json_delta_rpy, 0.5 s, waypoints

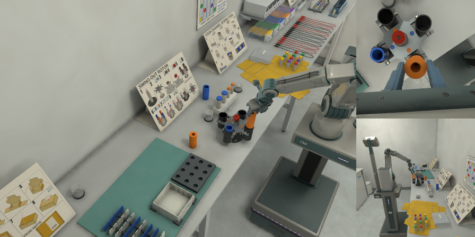R 286 -328 1020, -17 -30 -94, -87 50 0, 39. Base. Camera 1440 39 2083, -59 -42 -69, -57 82 -1

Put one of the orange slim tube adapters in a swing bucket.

{"arm": {"position": {"x": 0.3, "y": -0.5, "z": -61.3}, "grip": 0.30}}
